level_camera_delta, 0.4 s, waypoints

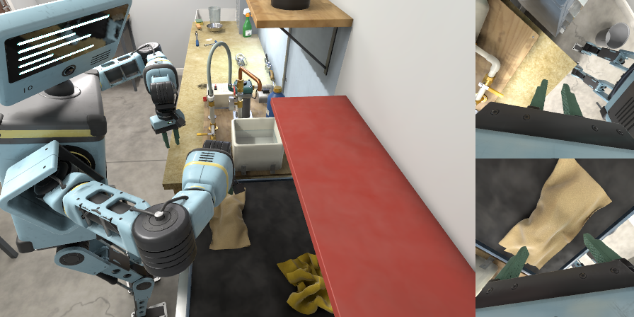R -54 688 553, 0 100 -1, -53 -1 -85, 108. L -245 646 805, 0 100 -1, -86 -1 -52, 28. Base. Camera 746, 0 67 74, 100 0 0

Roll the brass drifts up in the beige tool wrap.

R492507501500470500500 L500500500 B500500500
